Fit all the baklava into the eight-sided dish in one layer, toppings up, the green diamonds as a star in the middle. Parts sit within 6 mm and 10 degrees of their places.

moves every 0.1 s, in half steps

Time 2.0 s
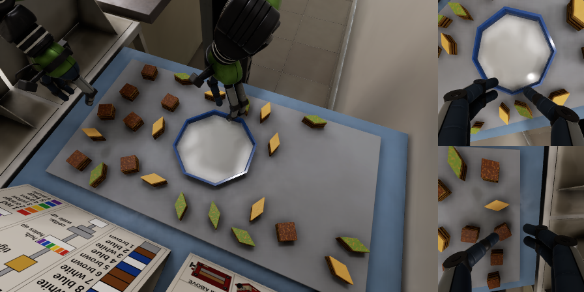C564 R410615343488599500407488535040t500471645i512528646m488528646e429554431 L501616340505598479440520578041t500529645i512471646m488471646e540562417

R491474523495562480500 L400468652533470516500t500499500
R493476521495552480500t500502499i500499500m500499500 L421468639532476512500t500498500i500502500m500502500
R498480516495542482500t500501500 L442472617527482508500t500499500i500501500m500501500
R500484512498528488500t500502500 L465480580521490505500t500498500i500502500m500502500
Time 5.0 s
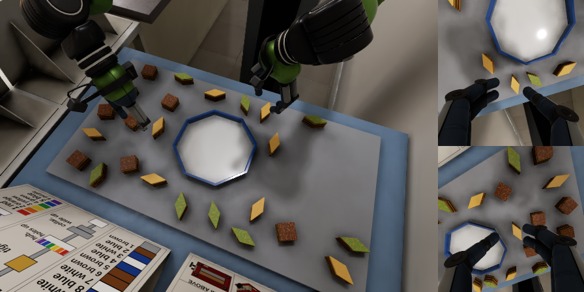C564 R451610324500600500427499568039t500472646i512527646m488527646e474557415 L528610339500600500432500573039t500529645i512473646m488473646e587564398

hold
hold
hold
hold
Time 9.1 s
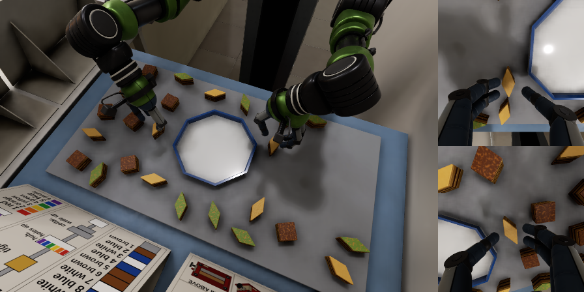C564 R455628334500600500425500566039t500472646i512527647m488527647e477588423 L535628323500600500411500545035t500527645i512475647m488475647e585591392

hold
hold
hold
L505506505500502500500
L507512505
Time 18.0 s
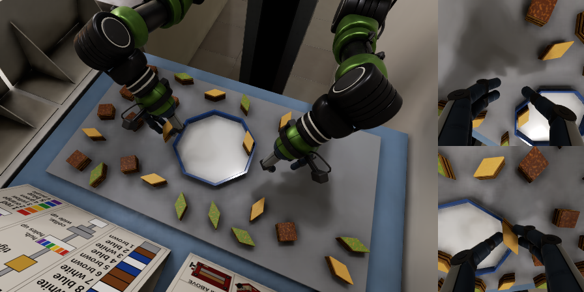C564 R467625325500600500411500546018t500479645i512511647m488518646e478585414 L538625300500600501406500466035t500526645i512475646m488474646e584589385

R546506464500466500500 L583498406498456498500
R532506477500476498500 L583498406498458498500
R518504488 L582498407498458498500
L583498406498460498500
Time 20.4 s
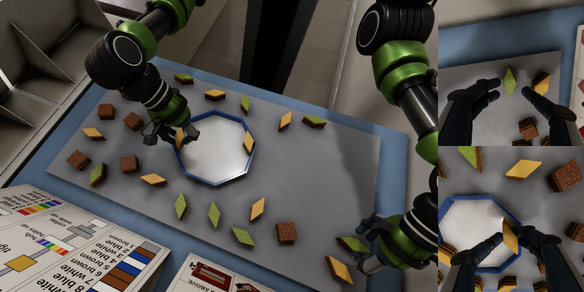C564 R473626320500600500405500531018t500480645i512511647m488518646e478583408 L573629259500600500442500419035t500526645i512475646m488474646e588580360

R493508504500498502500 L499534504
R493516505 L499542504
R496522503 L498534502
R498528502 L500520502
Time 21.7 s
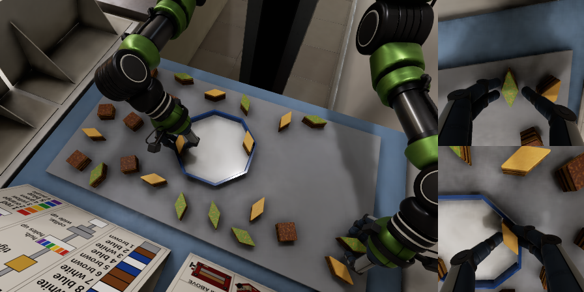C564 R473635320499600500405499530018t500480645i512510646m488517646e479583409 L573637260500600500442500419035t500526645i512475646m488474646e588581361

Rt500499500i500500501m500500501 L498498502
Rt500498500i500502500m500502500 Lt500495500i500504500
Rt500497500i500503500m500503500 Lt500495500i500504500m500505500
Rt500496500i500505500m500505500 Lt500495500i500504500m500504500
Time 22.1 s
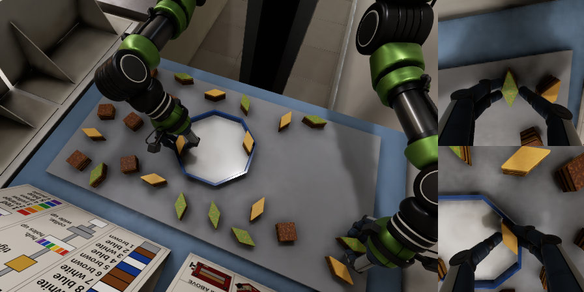C564 R473635320499600500405499530020t500477646i512511646m488518646e479583409 L573637260500600500442500419025t500521645i512479646m488479646e588581361

Rt500493500i500515501m500510501 Lt500495500i500504500m500504500
Ri500520501m500513501 Lt500501500i500499500m500505500
Rt500497500i500521500m500513501 Lt500499500i500501500m500501500
Ri500513500m500504500 Lt500496498i500503499m500501499
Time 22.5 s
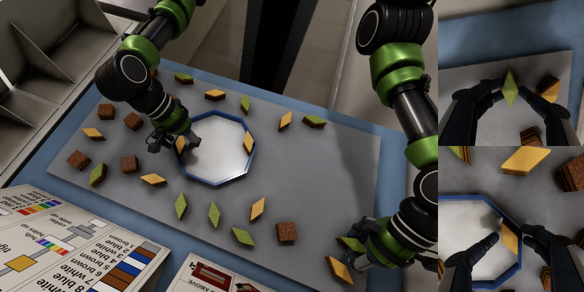C564 R472635320499600500405499530038t500471646i512524647m488527647e479583409 L573637260500600500442500419022t500520646i512480647m488483647e588581361

Ri500502500m500499500
R500486502i500496500 L500490502
R500466502 L500474502t500497499
R500452502489494504500 L499456504m500502500
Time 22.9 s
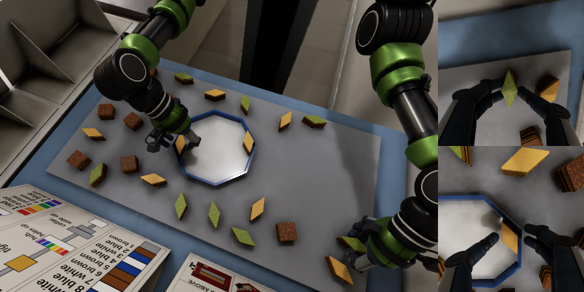C564 R472633320499600500405499530041t500471646i512529646m488528647e479583409 L573635259500600500442500419020t500518645i512480647m488482646e588581361

R498448502468480514500 L497446507
R496456501452464526500 L488446513500506500500
R496462499443452534500 L478454525500514500500
R493470497444446537500 L463466540500526500500
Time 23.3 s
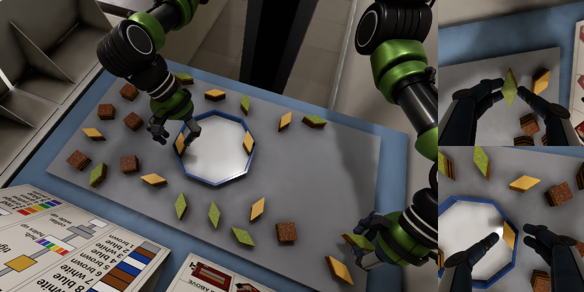C564 R472626319490597477401493514040t500471646i512528646m488528647e481587417 L572627261500600500440500420020t500518645i512480647m488482647e588581361

R493478495451444540500 L449478553500534500500
R491484494457442541500 L438486559500540500500
R490486492463440540500 L435492564500542500500
R490488492469440539500 L433496566500544500500
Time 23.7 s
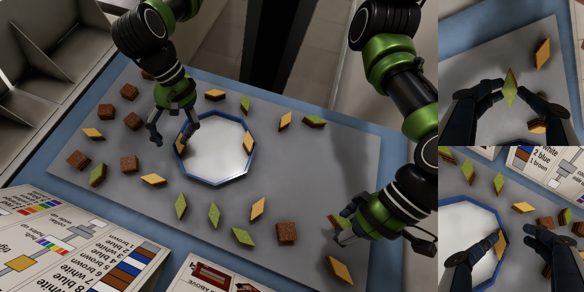C564 R470622317482583448405471486040t500471646i512528646m488528647e484589426 L562624270500600500424500435020t500518645i512480647m488482647e586583366

R490488490471438538500 L435498566502546500500
R490490490475438540500 L433498566502546502500
R488490490479438539500 L435498566502546502500
R488492490483436536500 L435500566500546502500
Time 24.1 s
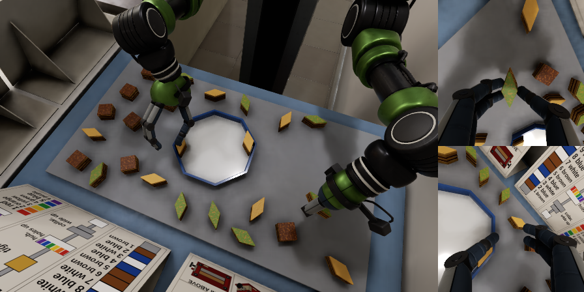C564 R468620315487570430424447461040t500471646i512528646m488528647e484590429 L552624281500600500410500457020t500518645i512480647m488482647e584585372

R488492490487436535500 L435498566500546500500
R487492488488434533500 L435500566500546500500
R487492488490434533500 L433498566500548500500
R487494488492434530500 L435498566500548502500
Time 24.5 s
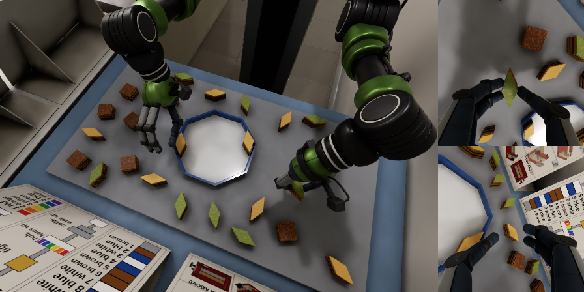C564 R467619312502563423455431443040t500471646i512528646m488528647e482589427 L541624291500600499402500483019t500518645i512480647m488482647e582587376

R487494488494434530500 L435498566502548502500
R487496486493434528500 L435500566502548500500
R487496486493434528500 L435500566502550500500
R487498486493434526500 L435498566500550500500
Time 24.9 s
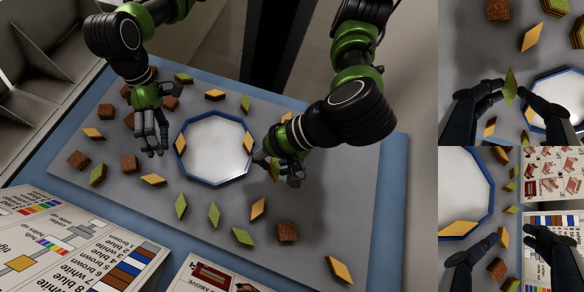C564 R465618310519562424486425436040t500471646i512528646m488528647e480587421 L531624301500600500400500507019t500518645i512480646m488482647e580587378

R487498486493434526500 L435498566500550502500
R487498486493432526500 L435498566500550502500
R487500486491432528500 L435498566502550502500
R489502486490430531500 L435498566502550500500t500498500m500503499
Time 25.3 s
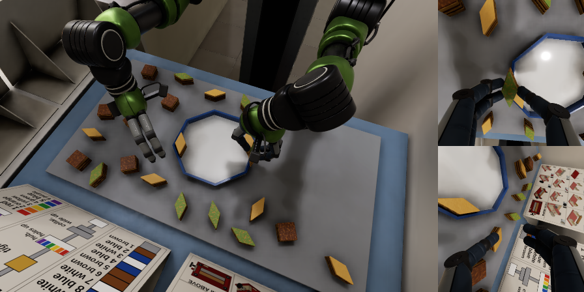C564 R463618307540563434527423443040t500471646i512528646m488528647e476585414 L519624313500600500408500539019t500518645i512480646m488482647e577587380

R489502486488430531500 L435498566500550500500
R489502486486428533500 L437500565500550500500
R489504486483428538500 L441502563500548500500
R491506485482426542500 L448504555502544500500
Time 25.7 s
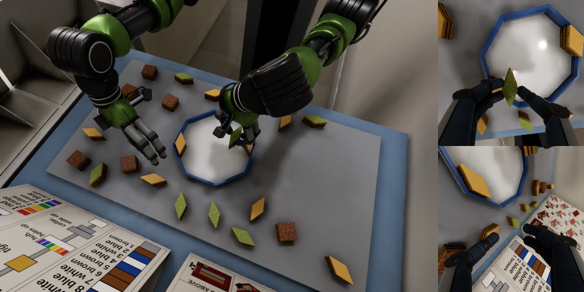C564 R461619305553567448560427467040t500471646i512528646m488528647e474582408 L508624323500600499423501564019t500518645i512481646m488483646e572587380

R491506485480424545500 L458508545502538502500
R493506485481422549500 L471508530502528502500
R493506485482422552500
R493506485483422556500
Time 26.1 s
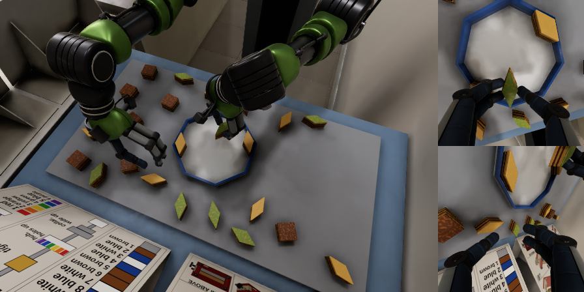C564 R460621302553577464584446507040t500471646i512528646m488528647e474580405 L502626329500600500436500577019t500518645i512481646m488483646e569586380

R493508485483422558500 L501498504
R495508485486420562500
R495508485490420563500
R497512484496420564500
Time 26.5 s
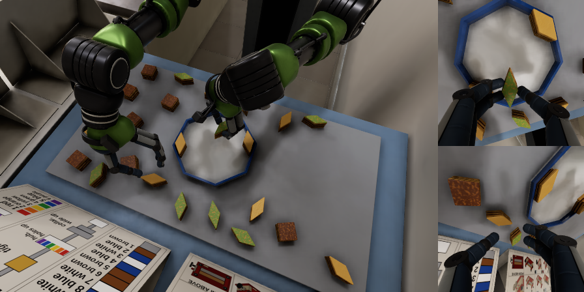C564 R458623300537590479583478551040t500471646i512528646m488528647e476580403 L502626329500600500436500577019t500518645i512481646m488483646e569586380

R497520484504422564500
R497528486512428561500
R498532490519436553500
R499526494518452539500
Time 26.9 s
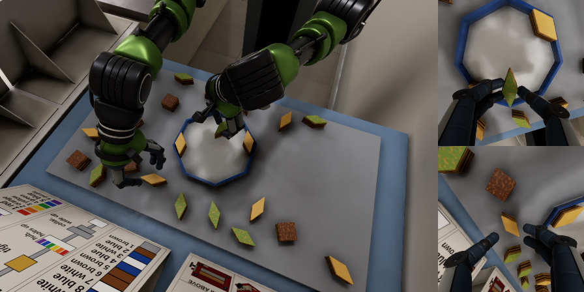C564 R457627298509599494558499581040t500471646i512528646m488528647e479578400 L502626329500600500436500577019t500518645i512481646m488483646e569586380

R502516498511472522500
hold
hold
hold
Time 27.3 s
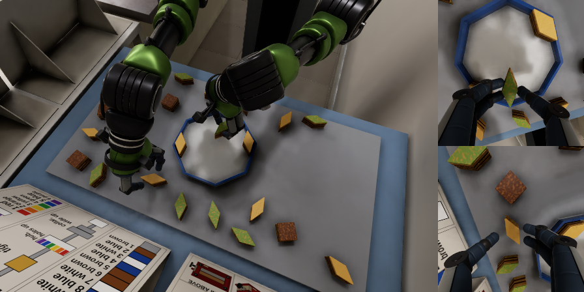C564 R456629297500600500548500588040t500471646i512528646m488528647e480578398 L502626329500600501436500577019t500518645i512481646m488483646e569586380

R500498502500500500500
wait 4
R502498502 L502500502
hold
hold
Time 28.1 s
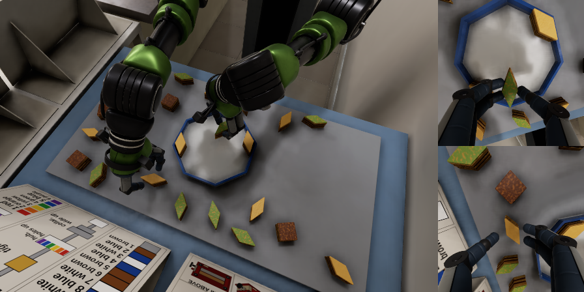C564 R456629297500600500548500588040t500471646i512528646m488528647e480577398 L502626329500600500436500577019t500518645i512481646m488483646e569586380

R506504501i500499500m500499500 L504504499
R508512500500502500500 L506510499
R508522500 L506518501
R504528501 L504526501
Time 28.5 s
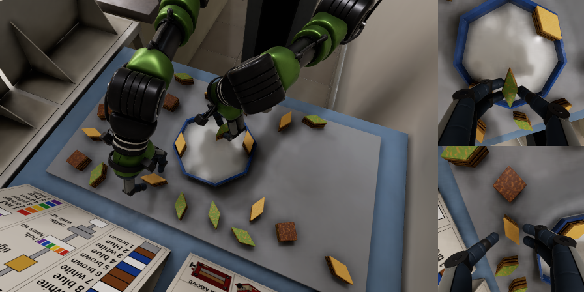C564 R457632297500600500548500588039t500471646i512527646m488527647e481577398 L503628329500600501436500577019t500518645i512481646m488483646e569586380

R502530502 L502530502498500500500
R502526502 L502530502
R501516504 L500530502
R500508502 L500528502
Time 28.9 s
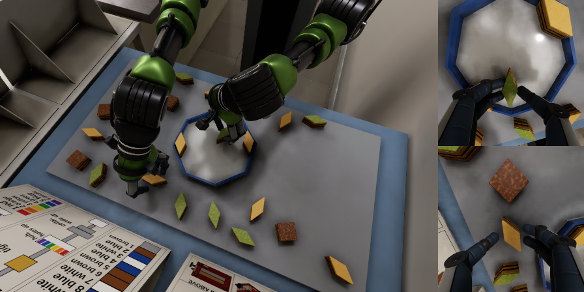C564 R458636297500600500548500588039t500471646i512527646m488527647e481577398 L503633329500600500436500577019t500518645i512481646m488483646e570586381

L500520502
hold
hold
hold
Rt500505500i500496500m500496500 Lm500501500
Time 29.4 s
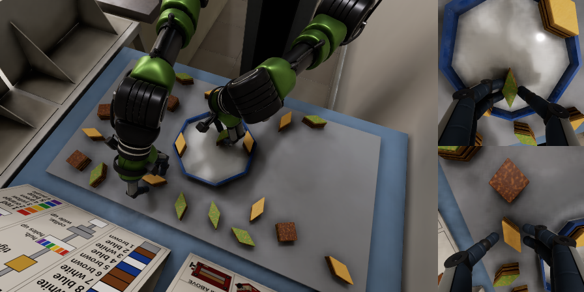C564 R458636297500600500548500588039t500471646i512527646m488527647e481577398 L503635329500600500436500577019t500518645i512481646m488483646e570586381

Rt500506500m500495500 Lt500499500i500501500
Ri500495500m500495500 Lt500501500i500499500m500499500
Rt500506500i500495500m500495500 Lt500502500i500498500m500498500
Rt500506500i500495500m500495500 Lt500504500i500496500m500496500
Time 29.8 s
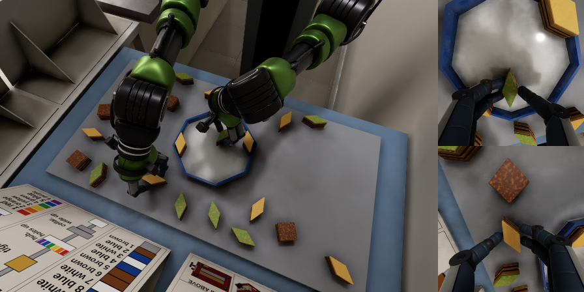C564 R458637297500600500548500588026t500479646i512522646m488521647e481577398 L503635329500600500436500577022t500519646i512480646m488482646e570586381

Rt500506500i500496500m500495500 Lt500505500i500495500m500495500
Rt500501500i500495500m500499500 Lt500506500m500494500
Ri500496500
Ri500495500 Lt500503500
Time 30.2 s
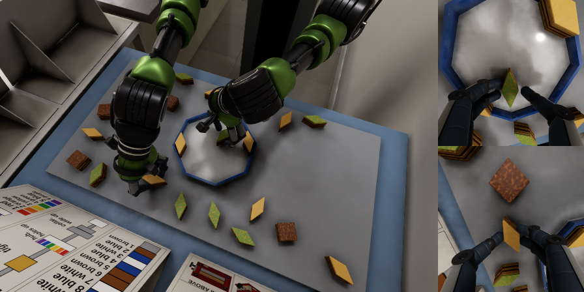C564 R458636297500600500548500588023t500480646i512517647m488521647e481577398 L503635329500600500436500577033t500525646i512475646m488476646e570586381

Rt500504499i500499500m500497499
R500496502t500506498m500496499 L500496502
R500482502 L500476502
R503464504i500498499 L502454500500498500500
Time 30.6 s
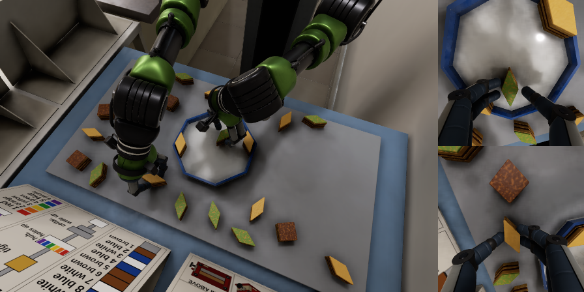C564 R457635297500600500548500588021t500482645i512518647m488520647e481577398 L503634329500600500436500577034t500526646i512475646m488475646e570586381

R505450503t500503499 L506446491500490500500
R507446505 L514452479500478500500
R507454503 L522466465500468500500
R505466503 L528478454500460500500
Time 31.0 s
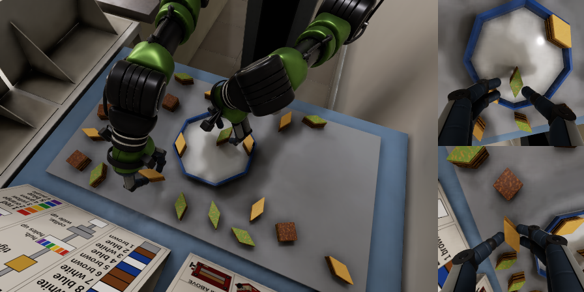C564 R458627297500600500548500587020t500482645i512517647m488520647e481578398 L505626325500600500427500568034t500526646i512475646m488475646e571586380

R502480502 L530488447500456500500
R502490502500502500500 L532494445500454500500
R509492504500508500500 L532498445500454500500
R518490509500516500500 L532498445500454500500
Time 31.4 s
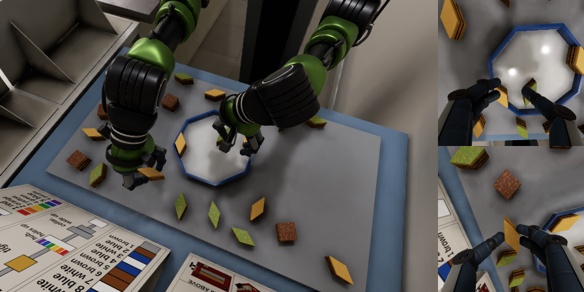C564 R459625297500600500551500586020t500482645i512517646m488520647e481578398 L510625315500600500412500547034t500526646i512475646m488475646e573586378

R529490515500524500500 L532498445500454500500
R536490517500528500500 L532498445500454500500
R542494518500530500500 L532498445498454500500
R542496518500532500500 L532498445498454500500
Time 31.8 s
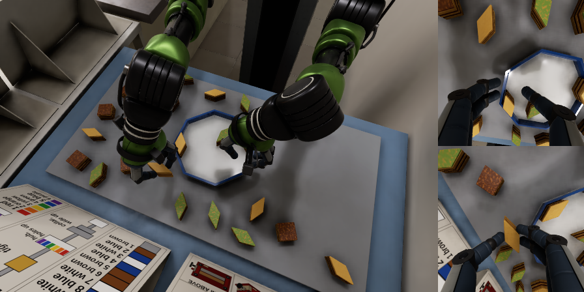C564 R465624300500600500564500577020t500482645i512517646m488520647e484578399 L515625306500600501402500522034t500526646i512475646m488475646e574586376

R545498520500532500500 L532496445498456498500
R545498520500532500500 L530492445500456500500
R544498518500532500500 L530490445498456500500
R542500518500532500500 L530490445498456500500
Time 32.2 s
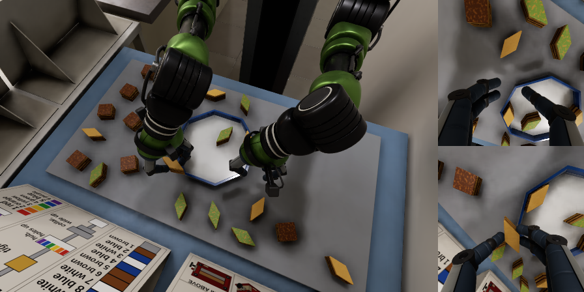C564 R472624303500600500577500564020t500482645i512517646m488520647e487579400 L520624296500600500400500496034t500526646i512475646m488475646e575585373

R540502519500532500500 L530490447498456498500
R538504519502530500500 L527490452500458500500
R532506516502528500500 L523492461500464500500
R525508511500524500500 L517494470498470500500
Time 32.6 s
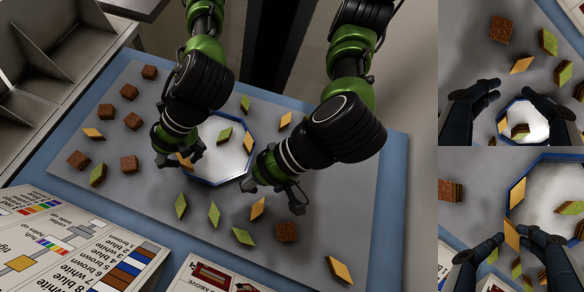C564 R478625305500600500586500551020t500482645i512517646m488520647e490579400 L524623289500600501403500475034t500526646i512475646m488475646e576584371

R516506507500516500500 L511496484
R507502505 L505496493498490498500
hold
hold
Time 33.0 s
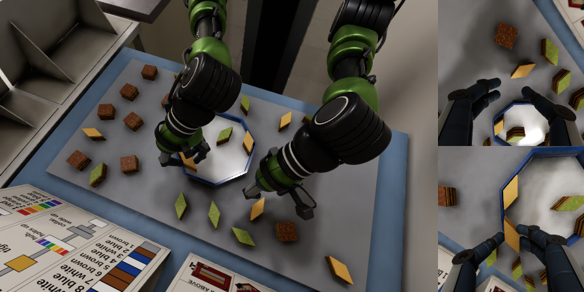C564 R480626306500600500589500545020t500482645i512517646m488520647e491579400 L526623286500600500406500467034t500526646i512475646m488475646e576584370

L500498502500500500500
hold
hold
hold
R500502502
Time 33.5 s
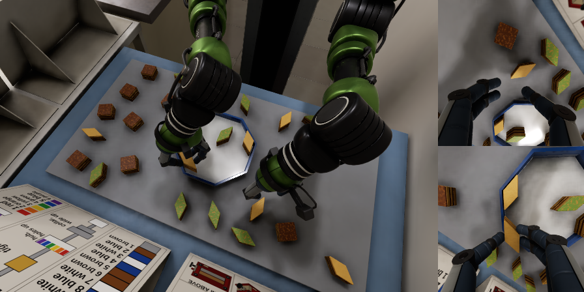C564 R480626306500600500589500545020t500482645i512517646m488520647e491579400 L526623286500600500406500467034t500526646i512475646m488475646e576584370

R502508500500498500500
R502518500
R502524502
R501528504
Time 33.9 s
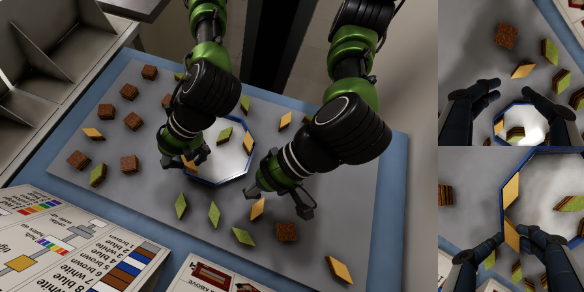C564 R480629305500600500589500546020t500482645i512517646m488520647e491579400 L526623286500600500406500467034t500526646i512475646m488475646e576584370

R501528504
R500528502
R498528502
hold
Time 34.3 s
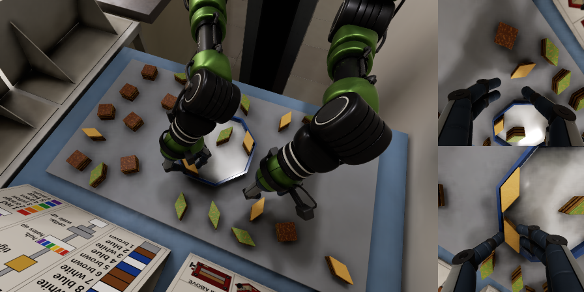C564 R480633305500600500589500546020t500482645i512517646m488520647e491579400 L526623286500600500406500467034t500526646i512475646m488475646e576584370

R498508502
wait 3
R500500502
R498502502
hold
hold
Rt500501500
Ri500499500m500499500
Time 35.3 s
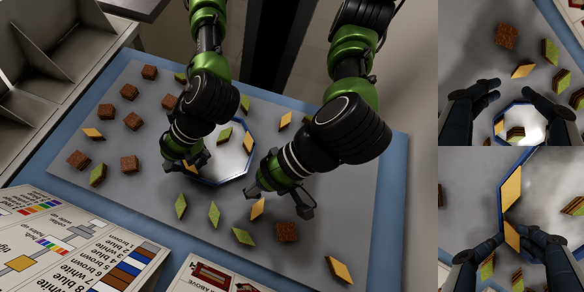C564 R480635305500600500589500546019t500482645i512517646m488520647e491579400 L526623286500600500406500467034t500526646i512475646m488475646e576584370

Rt500499500i500501500m500501500
Rt500498500i500502500m500502500
Rt500496500i500504500m500504500
Rt500494500i500505500m500504500
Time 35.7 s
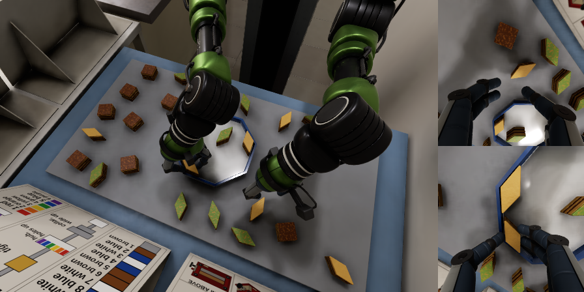C564 R480635305500600500589500546023t500481645i512520647m488523647e491579400 L526623286500600500406500467034t500526646i512475646m488475646e576584370

Rt500490501i500507500m500506500
Rt500489501m500503500
Rt500494501
Rt500499500
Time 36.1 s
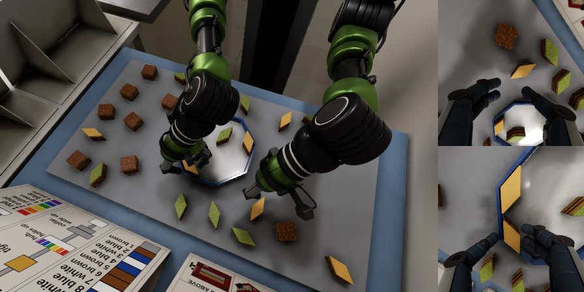C564 R480635305500600500589500546038t500471646i512525647m488526647e491579400 L526623286500600500406500467034t500526646i512475646m488475646e576584370

R500494502
R500476502
R501458506500498500500
R507452525500490500500
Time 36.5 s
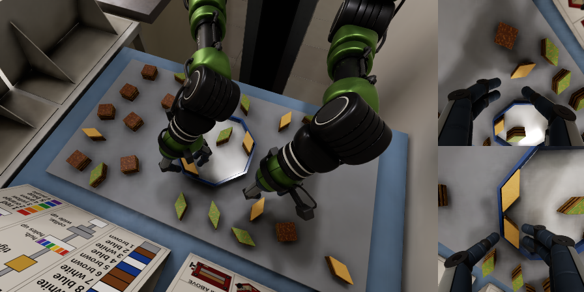C564 R480631306500600500589500547037t500472645i512526647m488526647e491579400 L526623286500600500406500467034t500526646i512475646m488475646e576584370

R514456550500480500500
R520468582500470500500
R524478603500462500500 L499498504
R529488617500460500500
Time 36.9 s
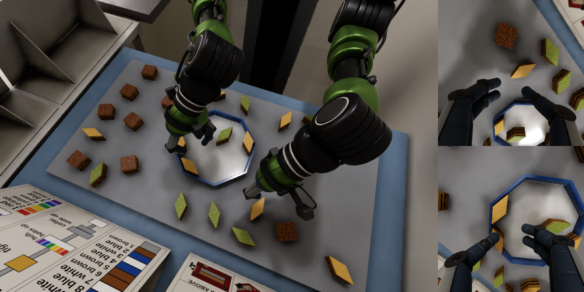C564 R483626319500600500579500561037t500472645i512526647m488526647e491585412 L526623286500600500406500467034t500526646i512475646m488475646e576584370

R530494621500458500500
R532498620500456500500
R530498621500456500500
R532500620502456500500
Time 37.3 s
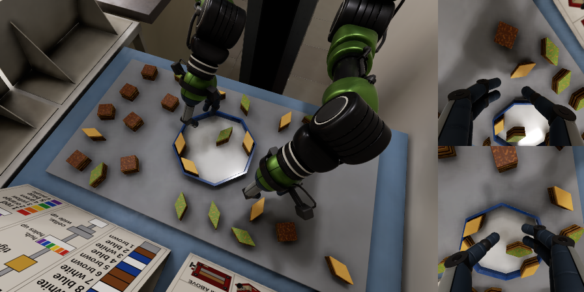C564 R489625338500600499561501579037t500472645i512526647m488526647e490591433 L526623286500600500406500467034t500526646i512475646m488475646e576584370

R532500620502454500500
R529506617502454500500
R527512609500454500500
R524518589500460498500
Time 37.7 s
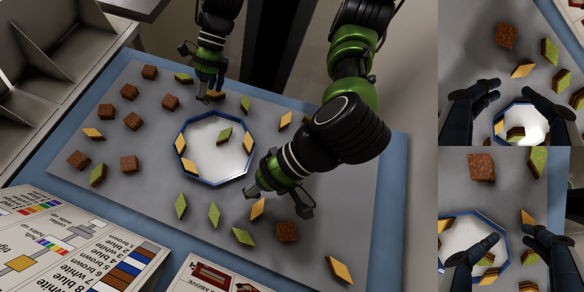C564 R493626355499600500541501591037t500472645i512526647m488526647e488591454 L526623286500600500406500467034t500526646i512475646m488475646e576584370

R518522570500466498500
R510518543
R506510521502490500500
hold
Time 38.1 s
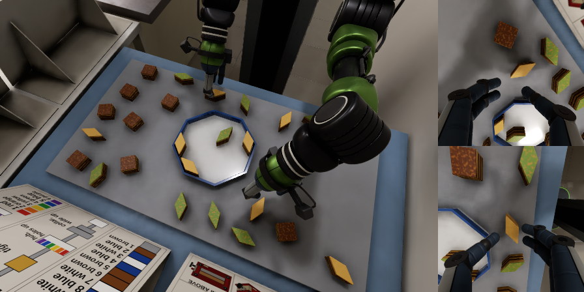C564 R495629364500600500527500596037t500472645i512526647m488526647e486590465 L526623286500600500406500467034t500526646i512475646m488475646e576584370

hold
R500500502
hold
hold
R500518502500498500500
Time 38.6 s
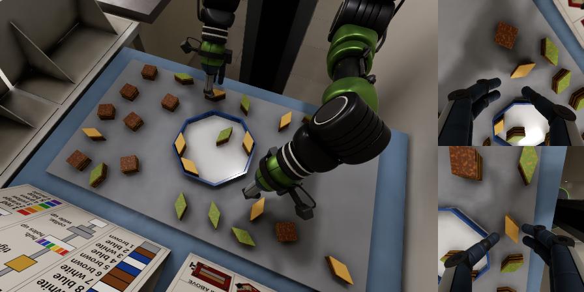C564 R495630364500600500527500596037t500472645i512526647m488526647e486590465 L526623286500600500406500467034t500526646i512475646m488475646e576584370

R502536502
R502542502
R502534502
R500520500
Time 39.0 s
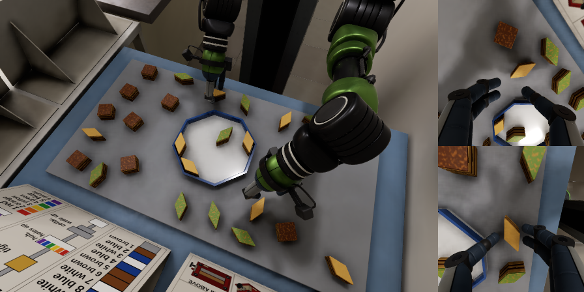C564 R495636364500600501526499596037t500472645i512526647m488526647e486590465 L526623286500600500406500467034t500526646i512475646m488475646e576584370

hold
R500502502
hold
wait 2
Rt500504500i500496500m500494499 L478502500500504500500
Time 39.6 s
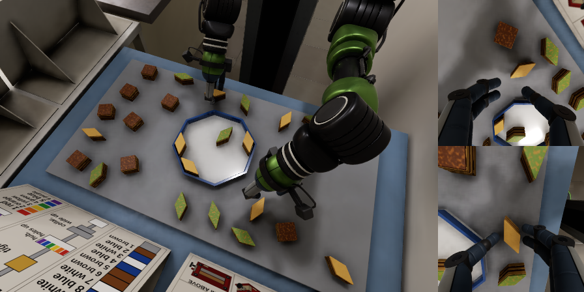C564 R495637364500600500526500596037t500472645i512526647m488526647e486590466 L526623286500600500406500467034t500526646i512475646m488475646e576584370

Rt500505500i500495500 L451504497500508500500
Ri500495500m500494499 L417508494500514500500
Rt500505500i500495500m500495500 L396510490500516500500
Rt500505500i500495500m500496500 L384510490500518500500
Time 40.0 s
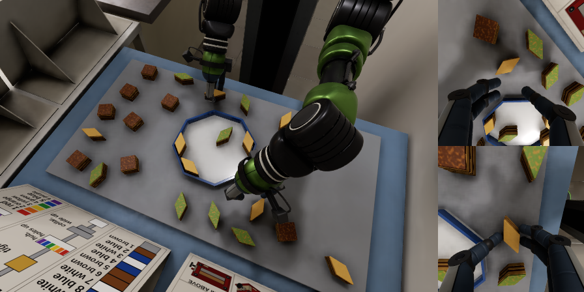C564 R496637364500600500526500596026t500477645i512521647m488520646e486590466 L515624285500600500404501473034t500526646i512475646m488475646e571581366

Ri500495500m500496500 L380506489498518500500
Rt500499500i500495500m500501500 L378502491498518502500
Rt500499500i500495500 L380500491498516502500
Rt500503499i500499499m500498499 L384502492500516502500
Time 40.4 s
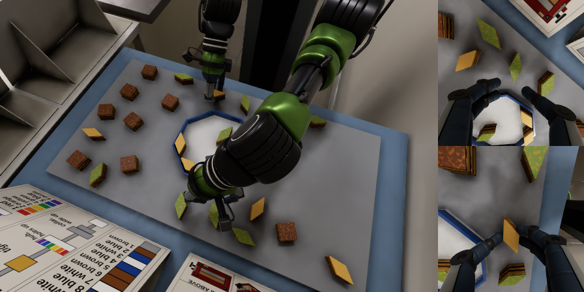C564 R495636364500600500526500596023t500478646i512516647m488520647e486590466 L494626283500600500401500483034t500526646i512475646m488475646e559573358

Rt500505499m500497499 L393506493500514500500
L411516493498512500500
L432520495498508502500
Ri500498500 L461516498
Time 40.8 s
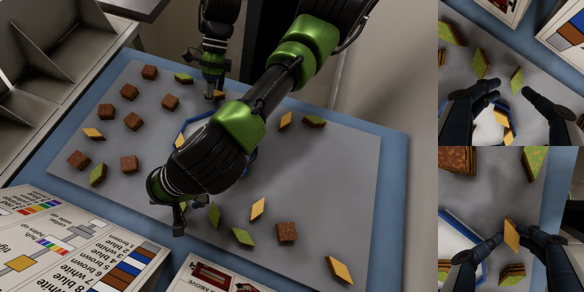C564 R495637364500600500526500596021t500481645i512517646m488519646e486590466 L478628281501600500400501490034t500526646i512475646m488475646e548562351

R502496502
R502482502
R502466500
R502452498 L502500502
